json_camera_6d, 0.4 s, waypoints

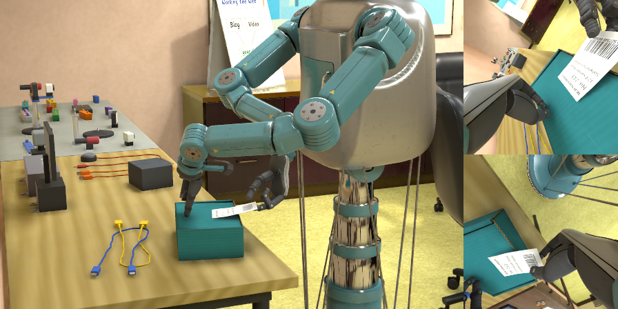R 55 117 1842, -72 48 -51, 48 87 14, 7, tips 15 32 124, 15 63 125, 7 44 74. L -111 138 1821, -17 96 21, 11 23 -97, 0, tips 15 -38 124, 16 -55 125, 6 -44 74. Base. Camera 1416, -2 -97 -23
{"right": {"position": [0.055, 0.117, 1.842], "rotation": [-0.508, 0.144, 0.849, 0.478, 0.867, 0.139], "gripper": 0.007, "thumb": [0.015, 0.032, 0.124], "index": [0.015, 0.063, 0.125], "middle": [0.007, 0.044, 0.074]}, "left": {"position": [-0.111, 0.138, 1.821], "rotation": [0.980, 0.137, 0.146, 0.111, 0.235, -0.966], "gripper": 0.000, "thumb": [0.015, -0.038, 0.124], "index": [0.016, -0.055, 0.125], "middle": [0.006, -0.044, 0.074]}, "base": [0.000, 0.000, 0.000]}

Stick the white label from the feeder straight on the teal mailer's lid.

{"right": {"position": [0.053, 0.119, 1.841], "rotation": [-0.508, 0.144, 0.849, 0.479, 0.866, 0.140], "gripper": 0.005, "thumb": [0.015, 0.032, 0.124], "index": [0.015, 0.061, 0.125], "middle": [0.006, 0.044, 0.075]}, "left": {"position": [-0.110, 0.145, 1.821], "rotation": [0.981, 0.133, 0.144, 0.111, 0.227, -0.968], "gripper": 0.004, "thumb": [0.015, -0.034, 0.125], "index": [0.015, -0.061, 0.126], "middle": [0.006, -0.044, 0.074]}, "base": [0.000, 0.000, 0.000]}
